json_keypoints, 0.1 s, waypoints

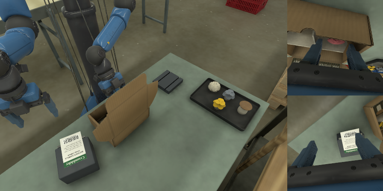R 504 -236 1021, 0 0 -100, 0 100 0, 94. L 444 50 886, 51 23 -83, -40 91 0, 60. Base. Camera 907 -26 1476, -60 23 -77, 38 93 -2
{"right": {"points": [503.7, -236.0, 1140.9, 503.7, -293.0, 1020.9, 503.7, -179.0, 1020.9]}, "left": {"points": [382.3, 23.1, 985.8, 427.4, 86.9, 886.3, 459.9, 13.3, 886.4]}, "base": [0.0, 0.0, 0.000]}

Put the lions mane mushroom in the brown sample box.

{"right": {"points": [503.7, -236.0, 1140.6, 503.6, -293.0, 1020.6, 503.6, -179.0, 1020.6]}, "left": {"points": [382.9, 22.7, 1010.6, 427.2, 86.8, 910.9, 459.8, 13.3, 910.5]}, "base": [-0.5, 0.3, 0.000]}
